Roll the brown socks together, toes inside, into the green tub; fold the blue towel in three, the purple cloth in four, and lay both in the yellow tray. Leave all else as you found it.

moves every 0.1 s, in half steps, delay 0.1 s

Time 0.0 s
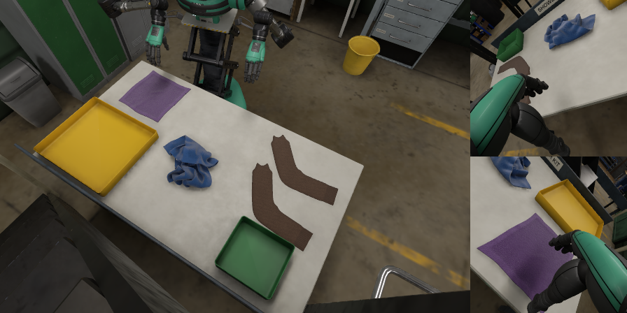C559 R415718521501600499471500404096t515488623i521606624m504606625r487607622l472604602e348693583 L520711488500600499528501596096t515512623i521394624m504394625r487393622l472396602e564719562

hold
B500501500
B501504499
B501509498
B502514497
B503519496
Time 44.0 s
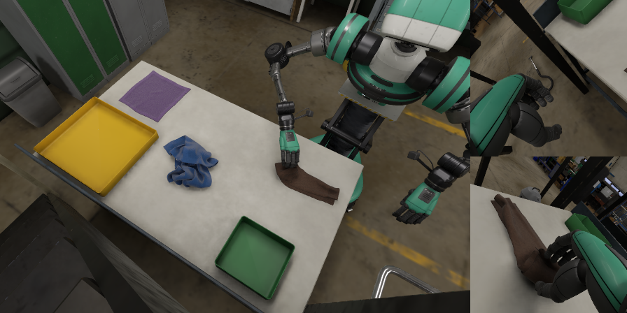C559 R562747392505596473515472405041t514519624i521576625m504575625r487576622l473578609e552711512 L646721329500600501562499578040t515481624i521425625m504426625r487425622l472423609e732713374

R502526499
R502514499
R501508497
R501508497t501500500
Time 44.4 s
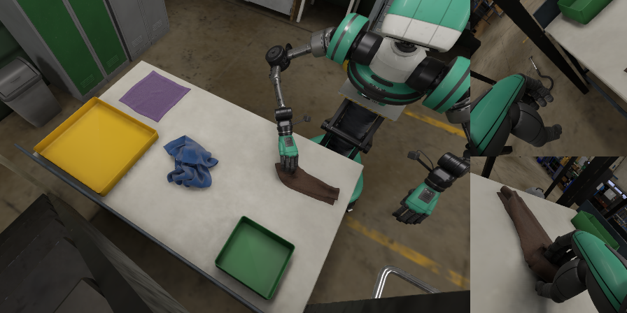C559 R562753391505596473517472405042t514518624i521576625m504575625r487576622l473578609e553713510 L646721329500600501562499578040t515481624i521425625m504426625r487425622l472423609e732713374

hold
hold
Rt501501500r500495500l500495500
R500506496t501506500i500497500m500499500l500494500
R500504493t501511498i500495499m500497499r500495500l500495500
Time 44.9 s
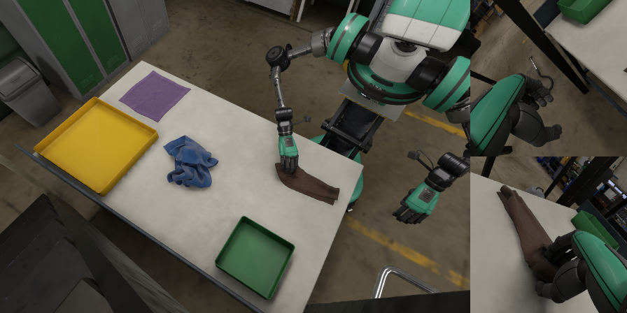C559 R562753390505596473517473405042t515519624i521576625m504575625r487574622l473576609e553713510 L646721329500600501562499578040t515481624i521425625m504426625r487425622l472423609e732713374

R502502492t501515497i500492499m500496499
R502500492t501511498m500496500r500497500l500498500
R503498494t501509498i500494499m500496500l500497500
R503500494t500507499i500494499m500496500r500496500l500496500
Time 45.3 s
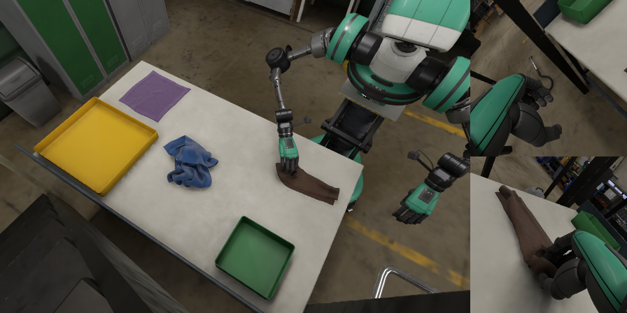C559 R562753389505596473517473405022t516532622i521569624m504571624r487569622l473572609e553714509 L646721329500600501562499578040t515481624i521425625m504426625r487425622l472423609e732713374

R502502492t500506499m500496500r500496500l500496500
R502504492t500505499i500495500m500496500r500496500l500496500
R500502493t500505499i500495500m500497500r500497500l500497500
R500502493t500505499i500495500m500497500r500497500l500497500
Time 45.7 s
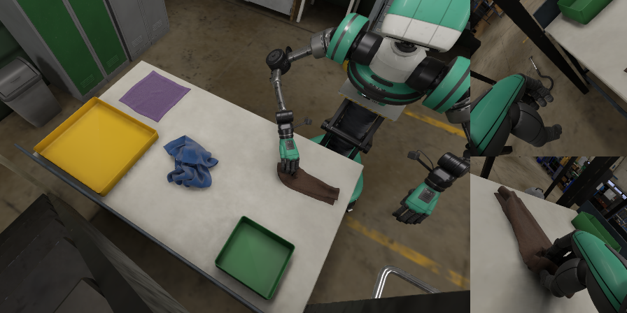C559 R563753387505596473517472405013t516537621i521564624m504566624r487565622l472567609e553715507 L646721329500600501562499578040t515481624i521425625m504426625r487425622l472423609e732713374

R500502493t500505499i500495499m500497500r500497500l500497500
R500504493t501506499i500495499m500497500r500497500l500497500
Ri500494499m500497500r500497500l500497500
Rt501507498
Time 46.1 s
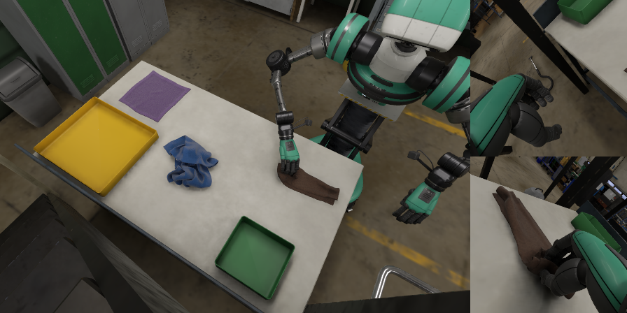C559 R563753386505596473517472405009t516538622i521562624m504563624r487561622l472563609e554716506 L646721329500600501562499578040t515481624i521425625m504426625r487425622l472423609e732713374

R502506499t501508498i499494499m500497500r500498500l500498500
Ri499494498m500497499r500498500l500498500
Rm500497499r500498500l500498500
Rt501509497i500493498m500497499r500498500l500498500
R500508500
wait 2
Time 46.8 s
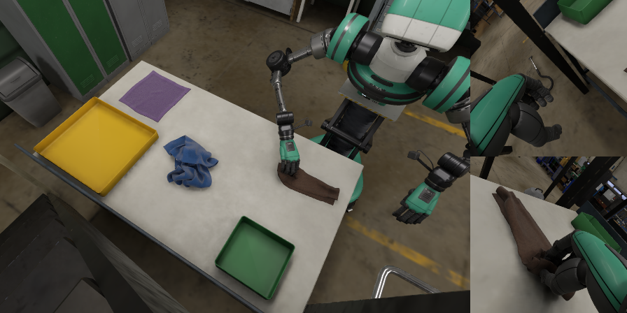C559 R563753385505596472517472406007t516538623i521561625m504561624r487558622l472559609e554716505 L646721329500600501562499578040t515481624i521425625m504426625r487425622l472423609e732713374

Rm500497500
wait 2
Rt501510497m500497499r500498500l500499500
Ri500493498
R499498498503498501500
R501494497508492502500m500496499
R500486493518486503500
R499470487527478507500i499492498
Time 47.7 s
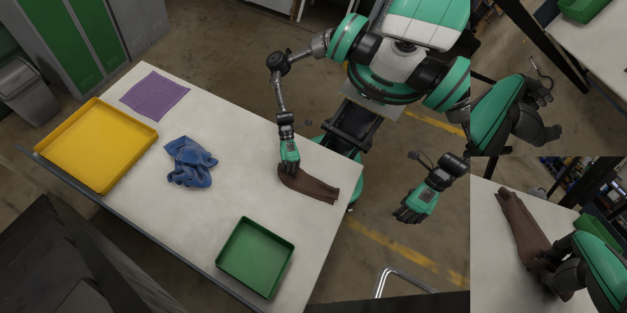C559 R563752385505597476521476405007t516539623i521561625m504560625r487556622l472558609e553715504 L646721329500600501562499578040t515481624i521425625m504426625r487425622l472423609e732713374

R503454482535470512500t501510496l500499500
R506448478540464516500
R510450478541464518500t501511496r500499499
R514456476540462520500m501496499
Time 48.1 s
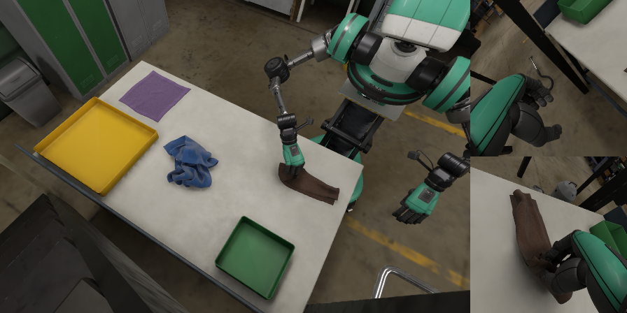C559 R564744383498600501542502409006t516538623i521560625m504560625r487556622l472557609e550711488 L646721329500600501562499578040t515481624i521425625m504426625r487425622l472423609e732713374

R515464475537462523500
R520472474535460524500
R524482474531458526500i500492498m500497499
R531496474526456524500
